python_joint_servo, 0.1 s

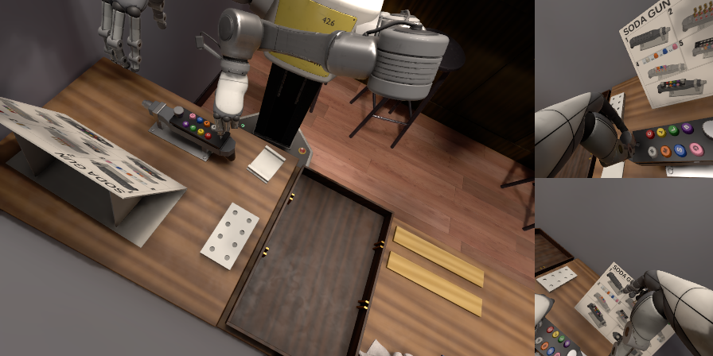R joints 89 80 -42 109 -91 98 -130, 514 -258 374, 0 0 -100, 100 0 0, 104, tips 9 -10 133, 25 112 135, 7 113 135, -11 113 131. L joints 116 23 -90 124 80 -91 142, 479 -113 158, 0 0 -100, -95 -31 0, 11, tips 15 -31 134, 17 -67 136, 7 -48 68, -11 -46 60. Torso joints 654. Base. Camera 882 40 766, -46 1 -89, -34 92 19
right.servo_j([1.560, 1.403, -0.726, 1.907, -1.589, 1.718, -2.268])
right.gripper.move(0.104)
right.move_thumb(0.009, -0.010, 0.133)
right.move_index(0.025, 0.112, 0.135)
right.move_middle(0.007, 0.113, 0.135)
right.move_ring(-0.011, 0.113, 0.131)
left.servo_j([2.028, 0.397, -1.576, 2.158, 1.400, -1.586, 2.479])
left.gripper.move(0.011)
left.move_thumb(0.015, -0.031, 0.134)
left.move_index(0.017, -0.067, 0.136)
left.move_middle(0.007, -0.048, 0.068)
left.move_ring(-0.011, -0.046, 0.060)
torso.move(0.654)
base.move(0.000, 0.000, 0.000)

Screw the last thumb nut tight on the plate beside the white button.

left.servo_j([2.022, 0.398, -1.581, 2.157, 1.394, -1.584, 2.479])
left.gripper.move(0.000)
left.move_thumb(0.017, -0.050, 0.128)
left.move_index(0.020, -0.049, 0.130)
left.move_middle(0.007, -0.048, 0.069)
left.move_ring(-0.011, -0.045, 0.061)
